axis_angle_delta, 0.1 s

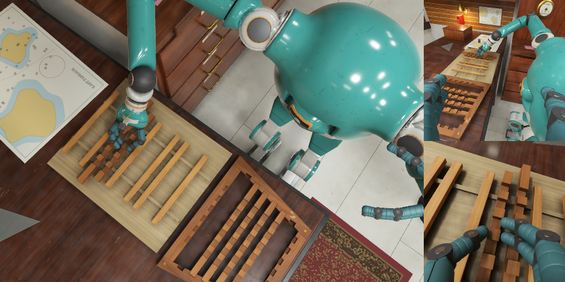R 533 -374 830, 63 7 -78, 32 -93 17, 16, tips 0 -16 145, 12 17 146, -12 16 146. L 268 204 1128, 19 -91 -38, -98 -21 3, 126, tips 0 75 145, 12 -74 147, -12 -74 147. Base. Camera 601 21 1836, -23 -19 -95, -64 77 0

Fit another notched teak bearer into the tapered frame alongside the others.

right position: 0.0 0.2 -0.4; gripper: 0.7; thumb: 0.0 0.3 -0.1; index: 0.0 -0.3 -0.1; middle: 0.0 -0.3 -0.1
left position: 0.0 0.0 0.0
base: 0.0 0.0 0.0
